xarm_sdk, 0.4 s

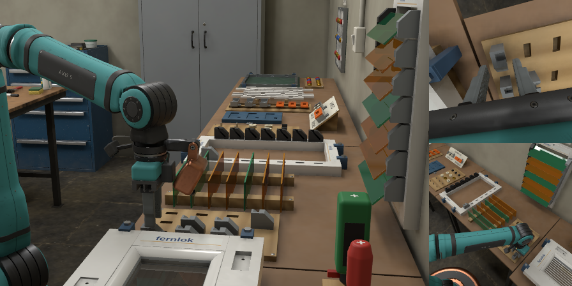R 420 -345 68, 0 0 -100, 29 96 0, 38. Base. Camera 393 -1343 483, 14 96 -26, 99 -15 -1
arm.set_servo_cartesian([419.8, -345.4, 68.3, -180.0, 0.0, 163.1])
arm.set_gripper_position(292)
base.move(0.0, 0.0, 0.0)

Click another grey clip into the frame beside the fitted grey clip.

arm.set_servo_cartesian([419.9, -345.6, 35.0, -179.9, 0.0, 163.1])
base.move(-0.1, -0.1, 0.0)
